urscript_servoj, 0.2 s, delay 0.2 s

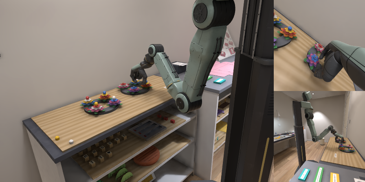R joints 60 10 123 10 -93 -12, 382 -421 81, 4 -5 -100, 71 -70 7, 11, tips 22 35 128, 23 77 130, 8 53 84, -14 50 74. Torso joints 575. Base. Camera 324 800 514, 6 -93 -37, -100 -4 -6
servoj([1.0541, 0.1815, 2.1399, 0.1729, -1.6223, -0.2026])
rq_move(231)
set_thumb([0.022, 0.035, 0.128])
set_index([0.023, 0.077, 0.130])
set_middle([0.008, 0.053, 0.084])
set_ring([-0.014, 0.050, 0.074])
set_torso([0.575])
set_base([0.000, 0.000, 0.0000])

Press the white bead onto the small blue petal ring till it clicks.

servoj([0.8314, 0.0941, 2.2547, 0.0670, -1.6365, -0.0667])
set_thumb([0.023, 0.035, 0.129])
set_middle([0.008, 0.053, 0.089])
set_ring([-0.014, 0.049, 0.080])
set_base([0.000, 0.000, 0.0003])
